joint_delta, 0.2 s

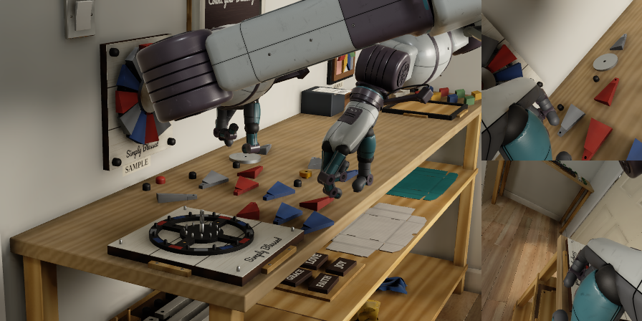R joints 88 33 -101 132 50 -50 20, 369 109 94, 0 0 -100, 6 100 0, 24, tips 24 28 134, 25 89 135, 9 54 93. L joints 82 39 -82 109 34 -69 64, 705 40 103, 2 0 -100, -98 21 -2, 28, tips 24 -24 134, 25 -92 135, 9 -54 93. Torso joints 510. Base. Camera -402 1255 531, 65 -72 -27, -74 -67 2

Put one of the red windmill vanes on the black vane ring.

R500501500501500500500501t500500500i500500500m500500500 L485388508411427388634501t500500500m500500500 B500500500
